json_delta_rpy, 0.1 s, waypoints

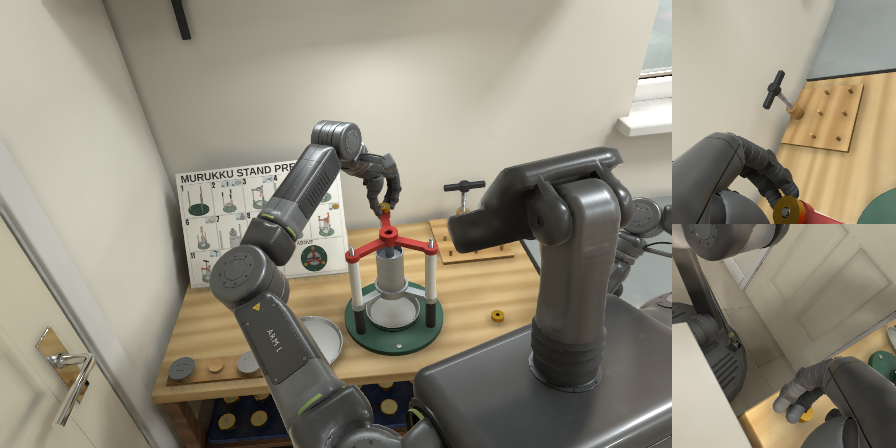R 262 -338 57, 0 0 -100, -18 98 1, 44, tips 15 17 124, 23 76 125, 6 76 125, -10 40 66, -21 39 59. L 583 -48 246, 0 1 -100, -45 89 1, 19, tips 16 -30 124, 24 -65 125, 6 -64 125, -10 -42 56, -21 -40 51. Base. Camera -173 287 794, 78 -23 -58, -36 -93 -11

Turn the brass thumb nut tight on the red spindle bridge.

{"right": {"position": {"x": 0.2, "y": -0.2, "z": -0.6}, "thumb": {"thumb_x": 0.0, "thumb_y": -0.4, "thumb_z": 0.2}, "index": {"index_x": 0.0, "index_y": -0.5, "index_z": 0.0}, "middle": {"middle_x": 0.0, "middle_y": 0.0, "middle_z": -0.1}, "ring": {"ring_x": -0.1, "ring_y": 0.8, "ring_z": -0.9}, "little": {"little_x": 0.1, "little_y": -0.3, "little_z": -0.3}}, "left": {"position": {"x": 1.5, "y": -1.0, "z": 0.0}, "rotation": {"roll": -0.4, "pitch": 0.0, "yaw": -14.7}, "grip": 0.06, "thumb": {"thumb_x": -0.2, "thumb_y": -12.0, "thumb_z": -3.5}, "index": {"index_x": -0.5, "index_y": 5.1, "index_z": -1.5}, "middle": {"middle_x": 0.0, "middle_y": 5.4, "middle_z": -2.0}, "ring": {"ring_x": -0.1, "ring_y": 0.1, "ring_z": -0.2}, "little": {"little_x": 0.8, "little_y": 0.3, "little_z": 0.3}}, "base": {"forward": -0.1, "left": -0.6, "turn_left": 0.0}}
